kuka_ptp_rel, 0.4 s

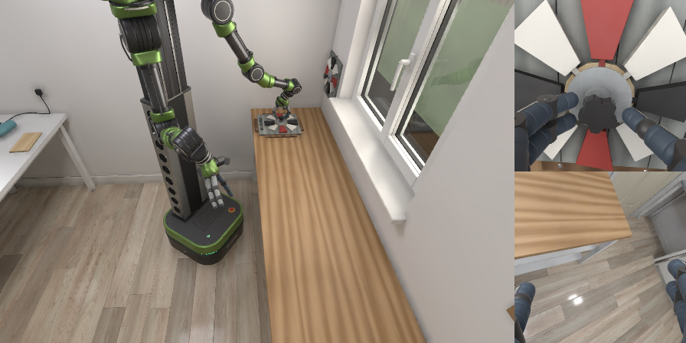R joints 28 4 117 28 -109 36, 548 -395 356, 66 -25 -71, 26 -80 53, 126, tips 0 -75 146, 12 74 147, -12 74 147. L joints 62 24 45 -18 -104 -26, 257 618 67, 1 1 -100, -83 -56 -1, 44, tips 0 31 145, 12 -30 146, -12 -31 146. Torso joints 796. Base. Camera 988 -907 1092, -38 63 -67, 85 53 1

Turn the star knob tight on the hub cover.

R: PTP_REL {A1 -0.01, A2 0.03, A3 -0.05, A4 -0.01, A5 0.01, A6 0.00}
L: PTP_REL {A1 6.36, A2 -1.62, A3 2.50, A4 27.24, A5 2.29, A6 39.90}
L: GRIP(44.2)
